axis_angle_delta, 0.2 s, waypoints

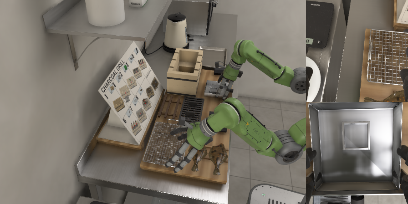R 501 -159 965, 29 3 -96, 12 -99 0, 110, tips 18 -63 148, 18 63 148, -18 63 148, -18 -63 147. L 567 430 1087, 63 13 -76, 21 -98 1, 126, tips 18 74 147, 18 -74 147, -18 -74 147, -18 74 147. Base. Camera 371 1105 1866, 29 -72 -62, -93 -36 -2

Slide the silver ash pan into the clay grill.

right position: 0.7 -1.1 1.3; rotation: 0.17 -0.34 0.92 1.1; gripper: 9.5; thumb: 0.0 2.2 0.2; index: 0.0 -3.8 0.0; middle: 0.0 -3.5 0.2; ring: 0.0 3.7 0.1
left position: 0.0 0.0 0.0; ring: 0.0 0.0 0.0
